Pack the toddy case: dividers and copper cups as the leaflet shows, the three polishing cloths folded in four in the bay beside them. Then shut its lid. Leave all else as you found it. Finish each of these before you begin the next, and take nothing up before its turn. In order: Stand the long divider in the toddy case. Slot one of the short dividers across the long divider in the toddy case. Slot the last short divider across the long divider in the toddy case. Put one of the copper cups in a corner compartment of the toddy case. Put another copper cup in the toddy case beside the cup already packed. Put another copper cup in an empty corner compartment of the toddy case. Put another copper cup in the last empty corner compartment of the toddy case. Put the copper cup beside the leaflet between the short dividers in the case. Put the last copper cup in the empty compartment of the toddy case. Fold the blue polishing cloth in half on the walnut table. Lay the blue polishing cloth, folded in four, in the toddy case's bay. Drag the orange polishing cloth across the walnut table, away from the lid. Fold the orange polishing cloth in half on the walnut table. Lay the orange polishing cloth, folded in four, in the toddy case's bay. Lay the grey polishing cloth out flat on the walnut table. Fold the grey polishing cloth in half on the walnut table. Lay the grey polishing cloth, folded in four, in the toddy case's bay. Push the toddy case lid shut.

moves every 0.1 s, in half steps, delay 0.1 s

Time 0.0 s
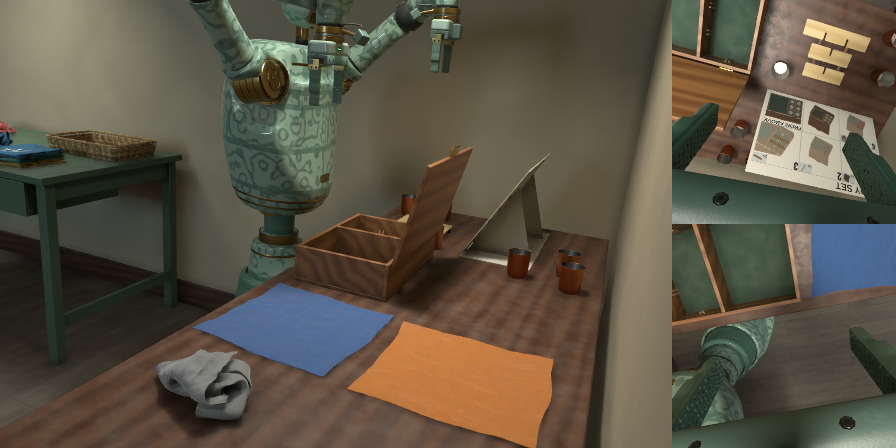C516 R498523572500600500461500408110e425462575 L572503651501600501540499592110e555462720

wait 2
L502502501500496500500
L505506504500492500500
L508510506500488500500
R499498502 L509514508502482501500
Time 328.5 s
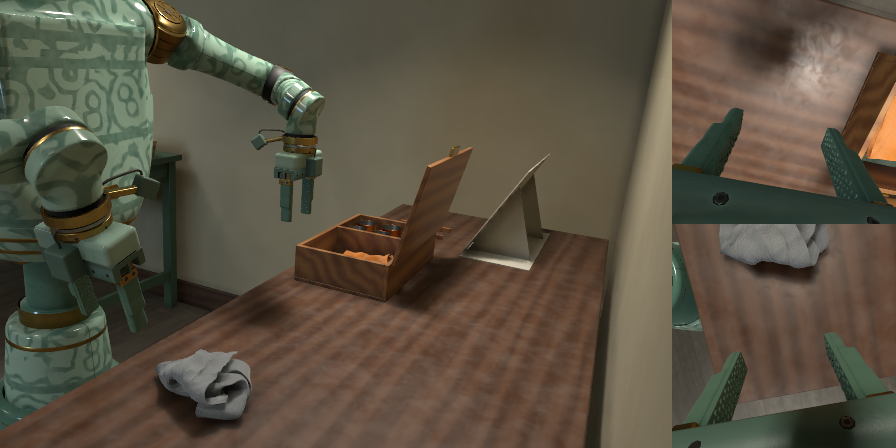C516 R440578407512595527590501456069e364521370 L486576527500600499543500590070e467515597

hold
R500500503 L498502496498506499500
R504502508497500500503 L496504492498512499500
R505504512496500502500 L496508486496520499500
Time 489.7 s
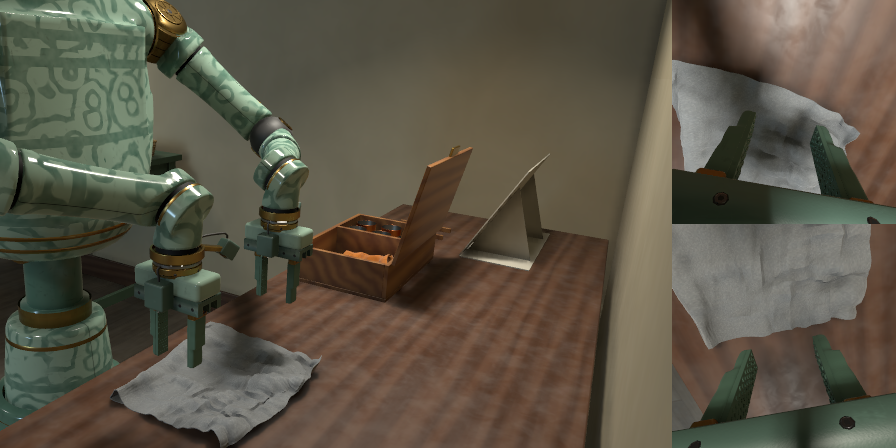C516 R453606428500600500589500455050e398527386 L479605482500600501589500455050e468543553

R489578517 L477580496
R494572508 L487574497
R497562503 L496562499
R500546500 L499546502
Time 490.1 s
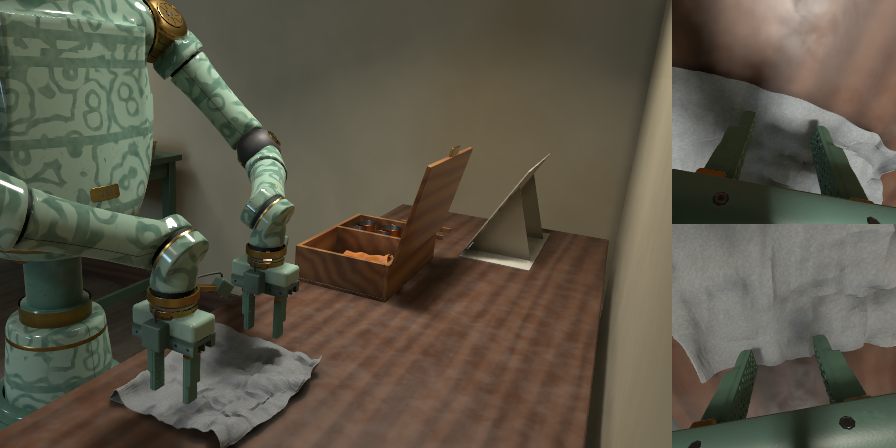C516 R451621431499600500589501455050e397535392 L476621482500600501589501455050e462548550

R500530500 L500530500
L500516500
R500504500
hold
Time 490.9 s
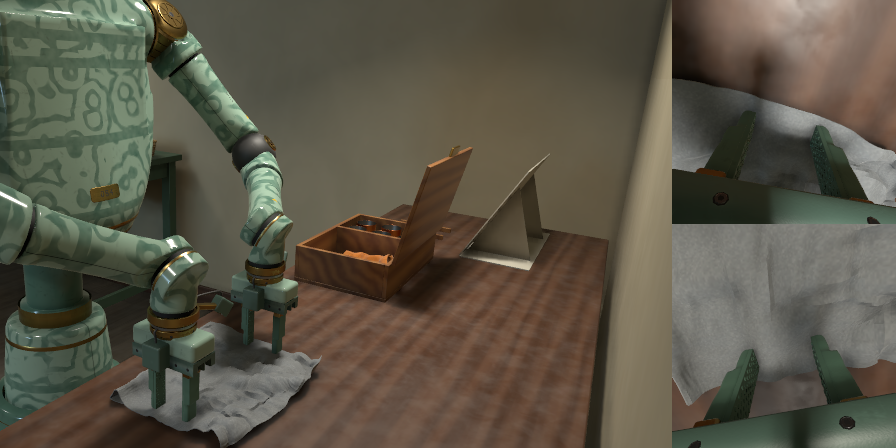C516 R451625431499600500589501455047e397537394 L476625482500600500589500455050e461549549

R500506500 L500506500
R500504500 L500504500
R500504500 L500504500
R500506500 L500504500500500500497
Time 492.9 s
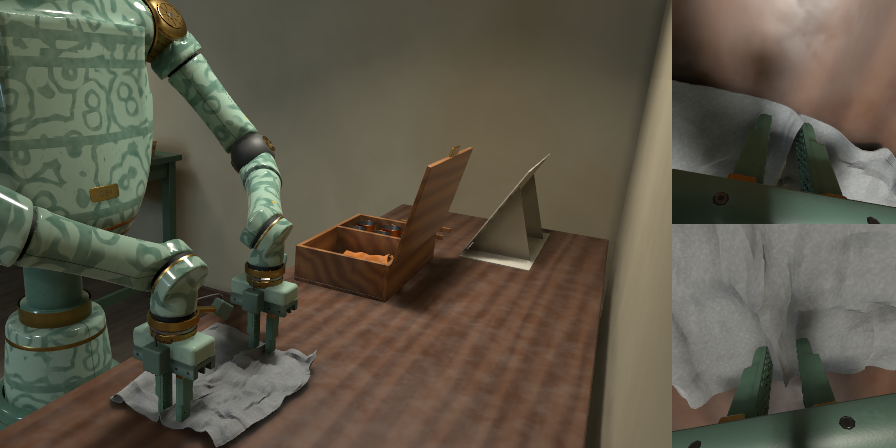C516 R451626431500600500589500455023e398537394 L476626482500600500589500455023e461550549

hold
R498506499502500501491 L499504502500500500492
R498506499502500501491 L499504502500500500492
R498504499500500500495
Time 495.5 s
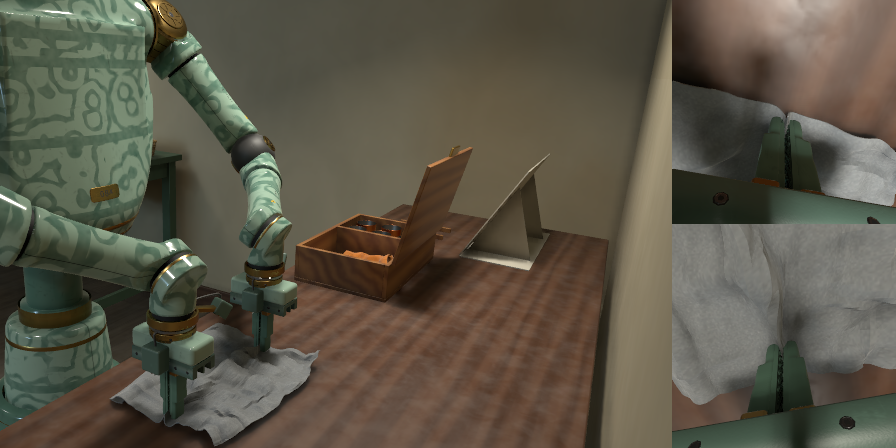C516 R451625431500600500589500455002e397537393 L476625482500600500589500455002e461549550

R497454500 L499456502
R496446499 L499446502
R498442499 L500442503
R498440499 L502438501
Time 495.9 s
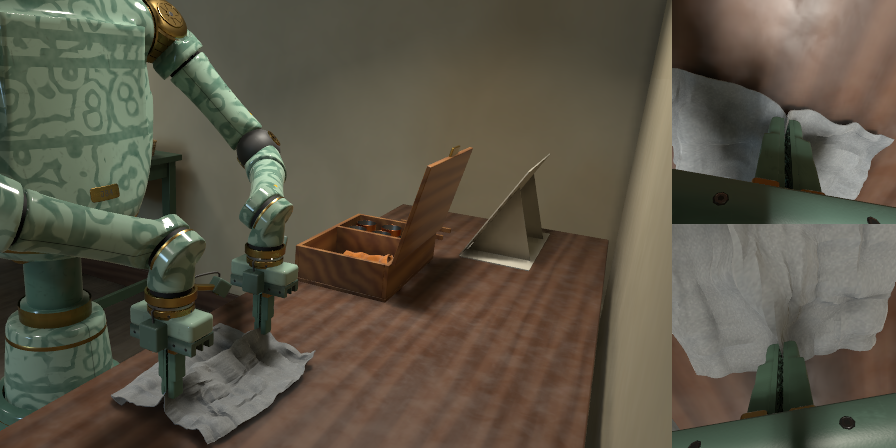C516 R451615430500600500589500455002e397532389 L476615482501600500589499455002e464546553

R500440500 L502440501
R498442499 L502440501
R503442497 L504444501
R510446495 L511448496500500503500
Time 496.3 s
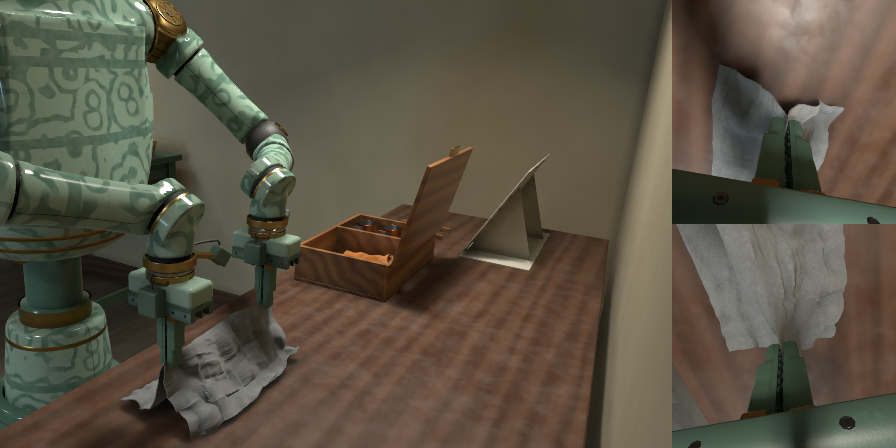C516 R451602430500600500589500455002e397526385 L476602482501600500589499455002e468542554

R516452490 L516452493
R524458487 L526456488
R533462483 L531462485
R540466481 L538466480
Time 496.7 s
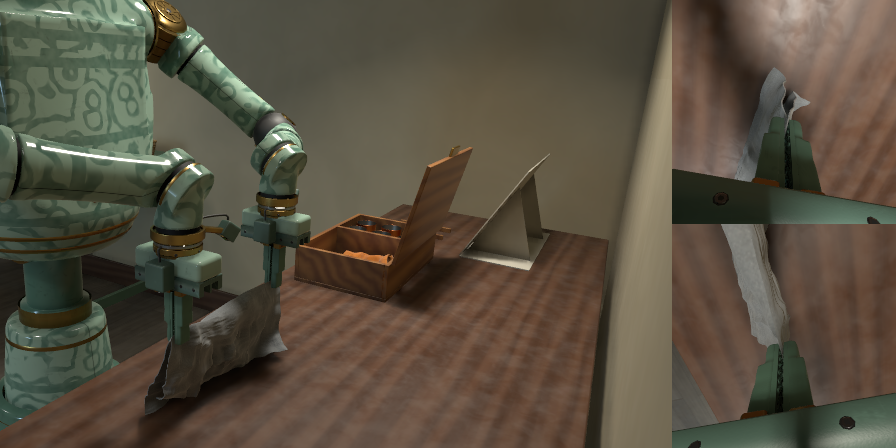C516 R455594427500600500589500455002e398522383 L481594481499600500589501455002e471538553

R545470478 L545470478
R546472476 L548472478
R546472476 L548474478
R542474478 L541474480
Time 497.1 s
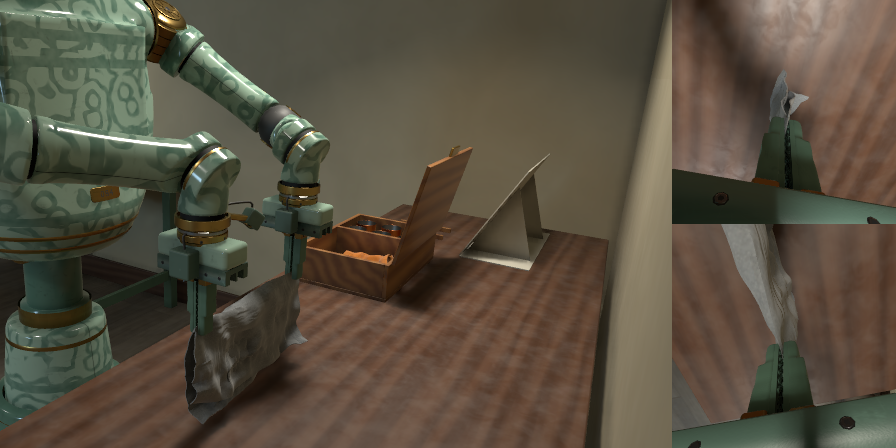C516 R465587422499600500589500455002e404517385 L491587475499600500589501455002e475533546

R536478483 L536478483
R524484487 L524484487
R516488490 L516490493
R508494496 L508494496
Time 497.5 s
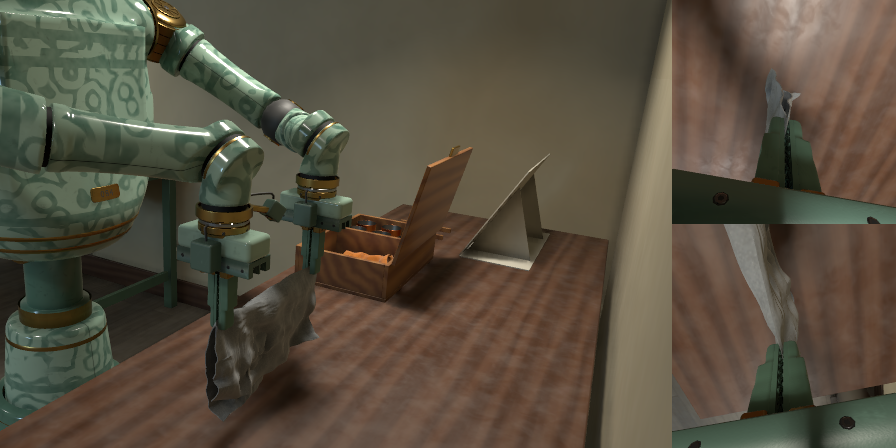C516 R471584419500600500589500455002e407515387 L497584472499600500589501455002e477530542

hold
hold
hold
hold
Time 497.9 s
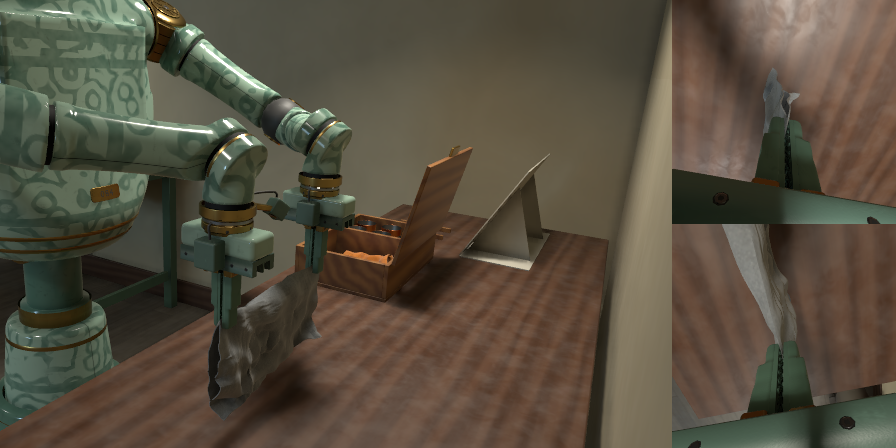C516 R472584419500600500589500455002e407515387 L497584472499600500589501455002e477530541

hold
hold
hold
hold
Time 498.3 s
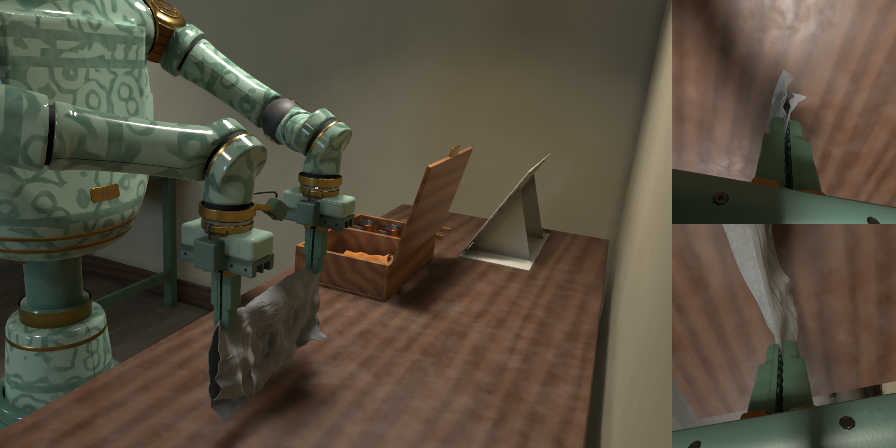C516 R472584419500600500589500455002e407515387 L497584472499600500589501455002e477530541

R505502497 L504502498
R511506493 L511506493
R519510490 L519510490
R523512488 L523514488
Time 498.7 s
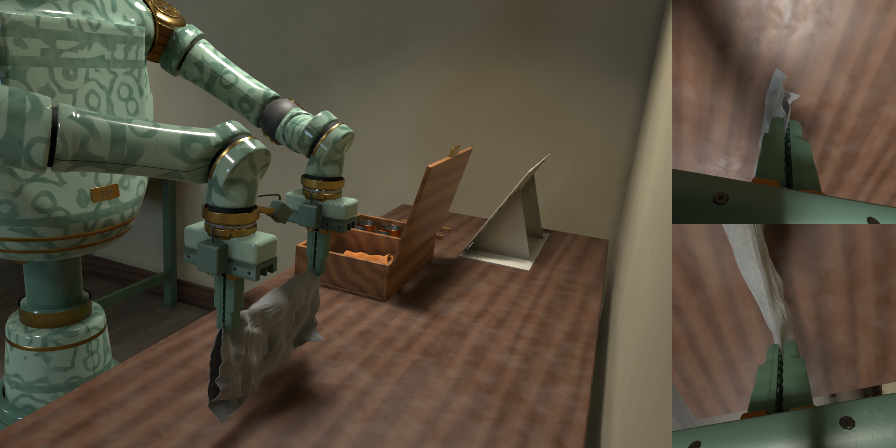C516 R474585417499600500589501455002e408516389 L500585471499600500589501455002e477530539

R521516491 L519518490
R510520495 L510520495
R495524503 L495524503
R481528510 L481526510
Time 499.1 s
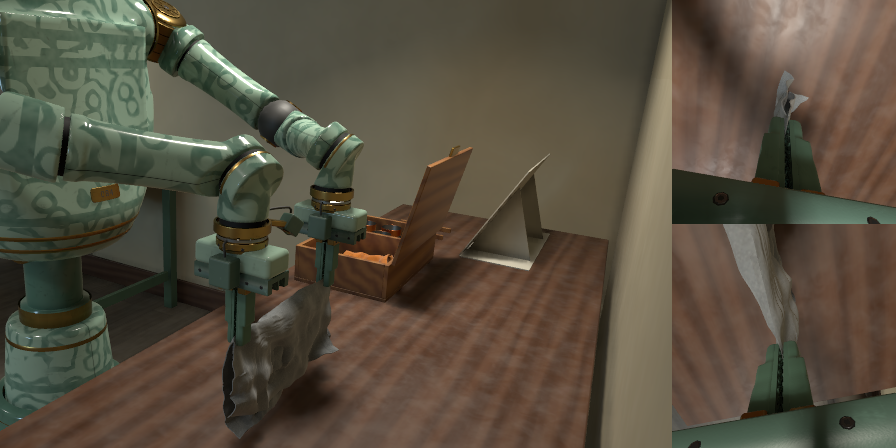C516 R476589416499600500589500455002e410518391 L502590470499600500589501455002e475531537

R473528514 L473528514500500497500
R470528514500500497500 L469528515498500496500
R469528515498500496500 L471528515497500495500
R469528515497500495500 L470528517497500495500
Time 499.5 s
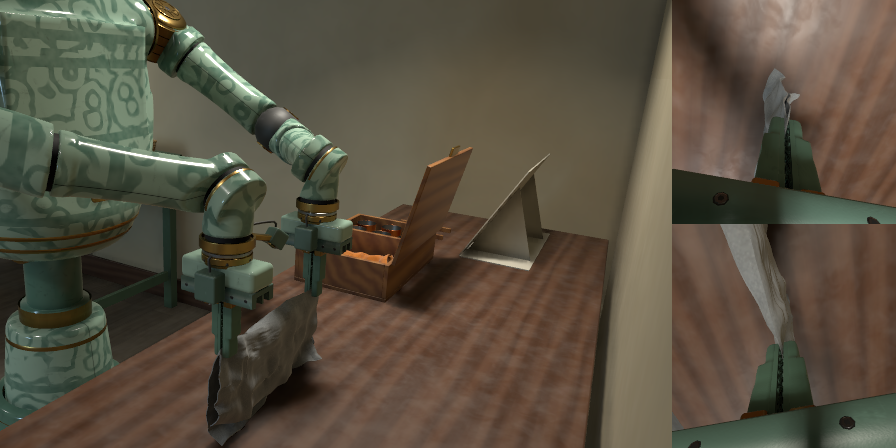C516 R470596419501600499589498455002e406522389 L496595473502600499589498455002e473536542

R469526515495500493500 L470526517497500495500
R470526514496500492500 L471526515498500493500
R470528514498500493500 L470526514496500492500
R470528514498500493500 L470526514496500492500
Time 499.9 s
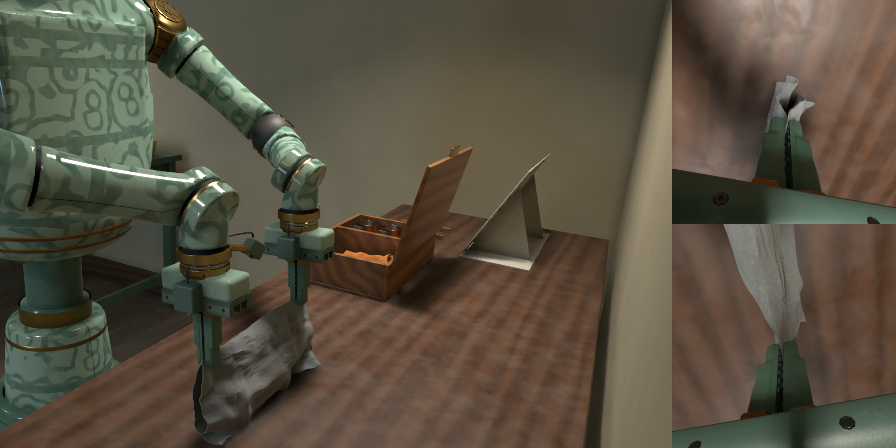C516 R464601422507600497589493455002e401525387 L490601476507600497589492455002e470540548

R469526515495500493500 L471526515495500493500
R470526517495500493500 L471528515497500495500
R470528514495500493500 L470528517496500492500
R470528514496500492500 L471526515496500492500
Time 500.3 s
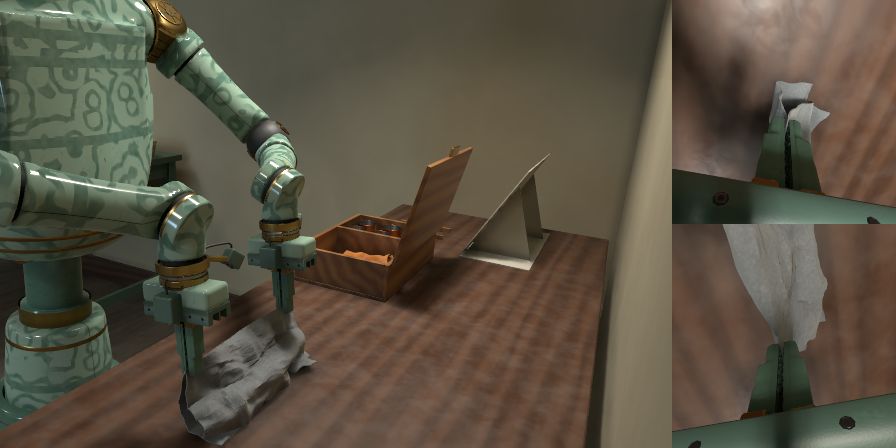C516 R458607425512599494588487455002e397529386 L484607479512599494589487455002e467543553

R470526514496500492500 L470526514496500492500
R471526515496500492500 L470526514496500492500
R471526515495500493500 L471526515496500492500
R470526514495500493500 L470526517497500495500
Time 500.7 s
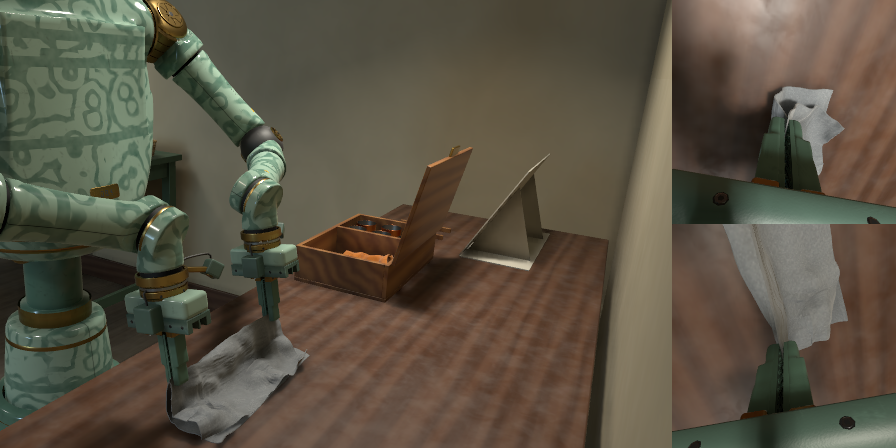C516 R452612429517598491588481456002e393533387 L478612482518598491587480456002e463547558

R470528514495500493500 L469526515497500495500
R470528514496500492500 L471526515496500492500
R469526515498500493500 L471528515496500492500
R469526515498500493500 L471526515496500492500
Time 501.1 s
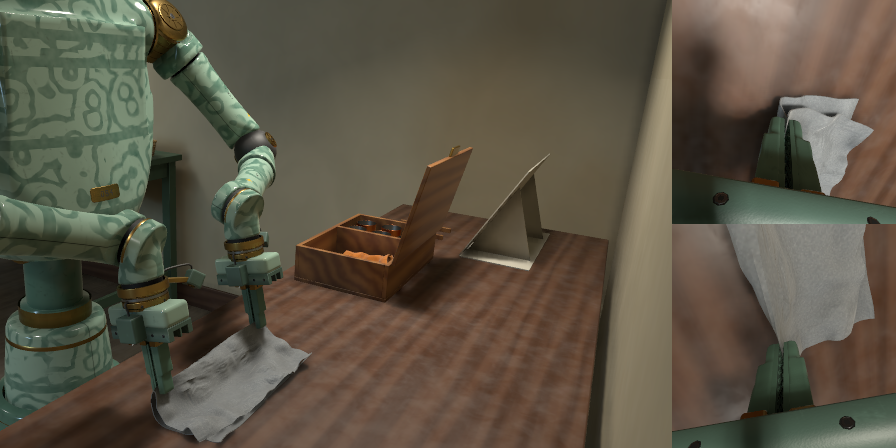C516 R446618432522597489586475456002e388537387 L472618485522597489586475456002e459550562

R471524515495500493500 L469524515498500493500
R469522515497500495500 L469522515497500495500
R470516514e489510504 L471518515
R474512512e492506501 L474512515
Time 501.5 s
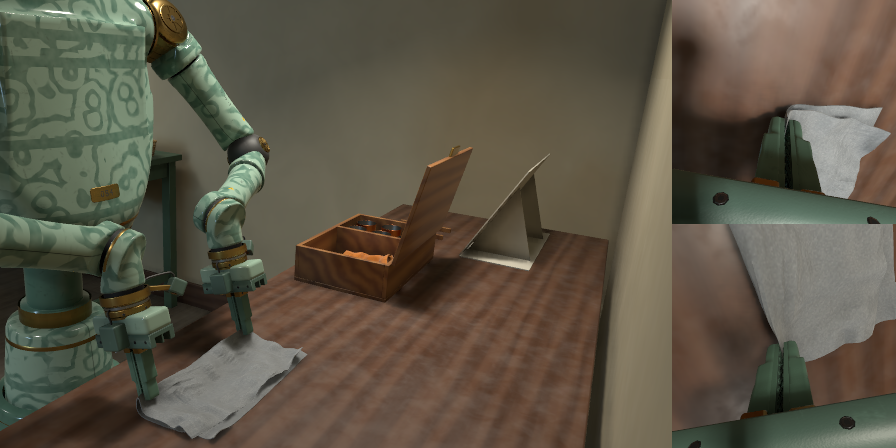C516 R440623435526596487585471457002e385540389 L466623488526596487585471457002e455552566

R481506510498500499500e494506500 L478506510
R484504507 L486504507
R492502504 L493502505
hold
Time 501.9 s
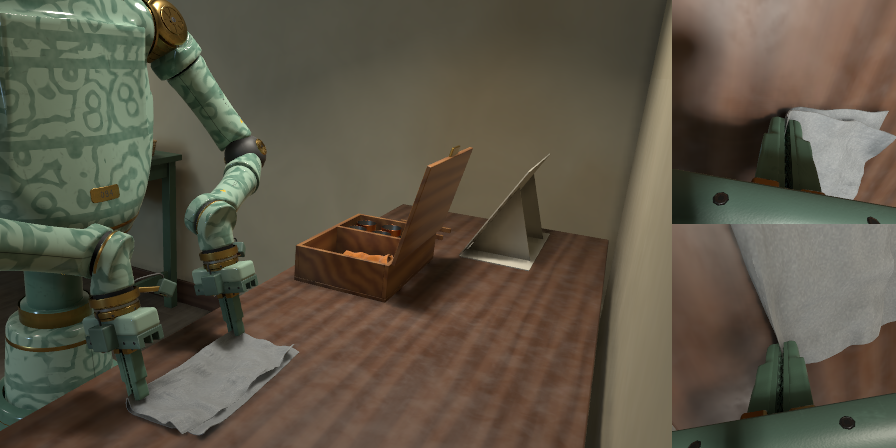C516 R437624436526596486585471457002e384542389 L463624490526596486585471457002e454553567

hold
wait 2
R500498500500500500524 L498498499501500498523
hold
L500500500500500500500
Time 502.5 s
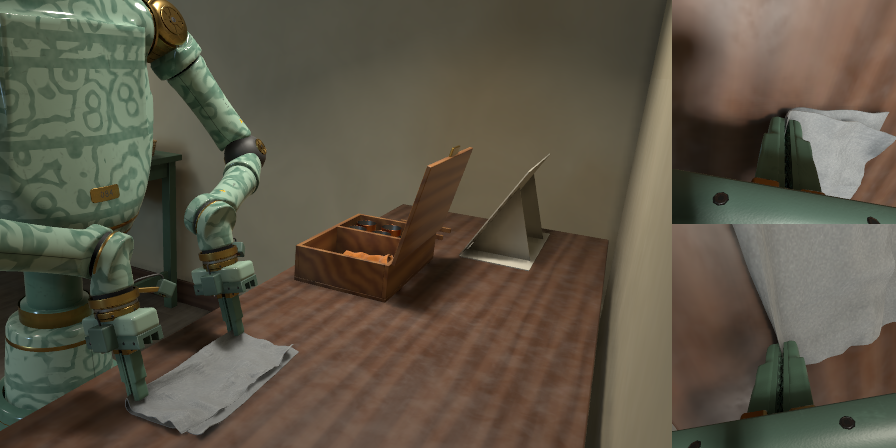C516 R437624437526596486585471457025e384542389 L462624490526596487585471457024e454553567

hold
hold
hold
R497494500 L495484503
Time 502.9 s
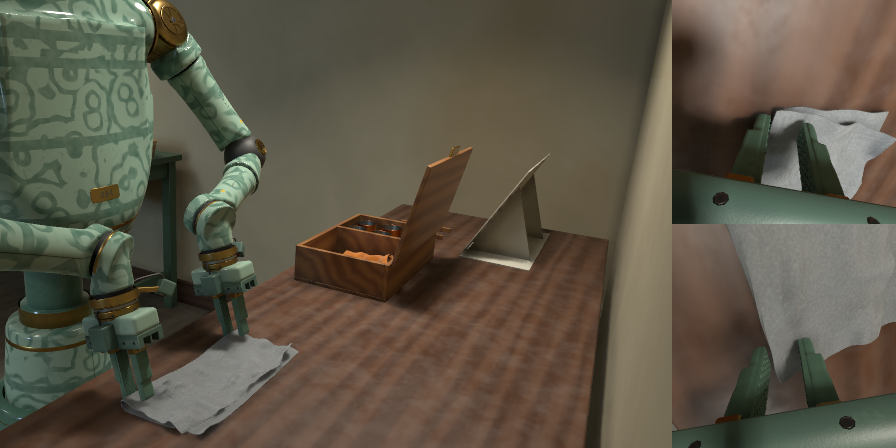C516 R437624437526596486585471457026e384542389 L463624490526596487585471457025e454553567

R496488502 L490468505
R495478503 L490456502500504500500
R490472505 L493454496502512501503
R490470502502500501500 L500462484504522501500
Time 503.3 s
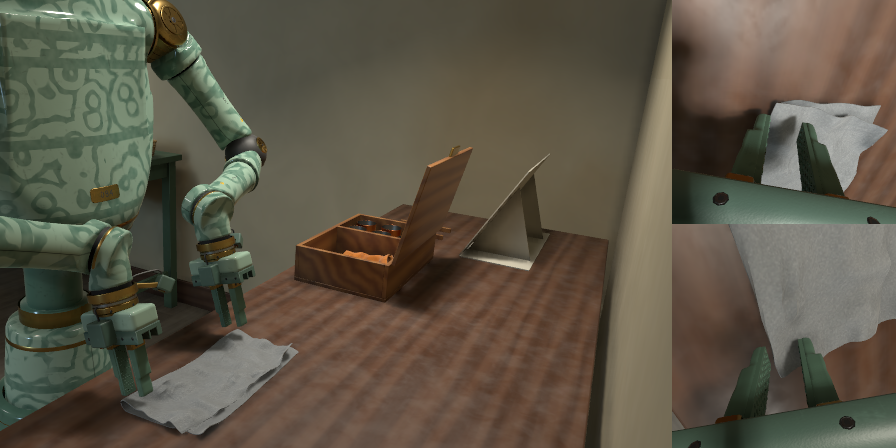C516 R436620437526596486585471457026e383540387 L461617491526596486584471455025e455551569

R491470498504500501507 L509472474507530501500
R494472492507500501500 L512478468507534501500
R495474485510498501507 L512478468506534502504
R497476479512498502500 L512478468507534504500
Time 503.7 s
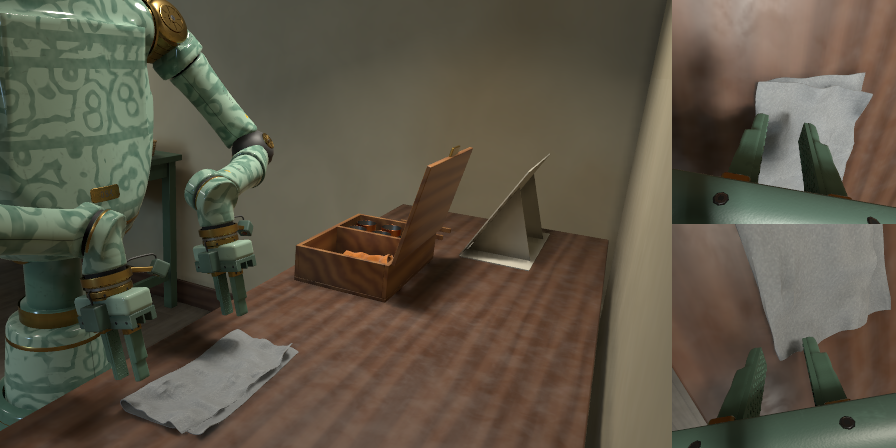C516 R434615436526596490585473456040e381537383 L463611485522597486573474437032e460549564

R497476476513498503507 L513478469507536504500
R498478475514498502500 L513478469506536502500
R498478475514498502506 L512478471506534502504
R498478477514498502500 L510478469507534501500
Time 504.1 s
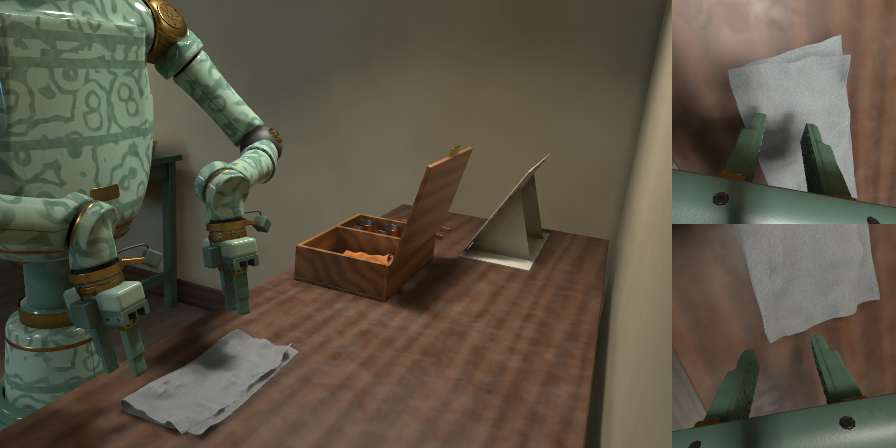C516 R434610431524597499587478455053e376531377 L465607479516598486555479419036e465545557

R499478476514498502507 L510478469507534501500
R499478473513498503500 L512478471506534502500
R498478475513500503506 L512478471506534502504
R498476475514500502500 L512478471506536502500
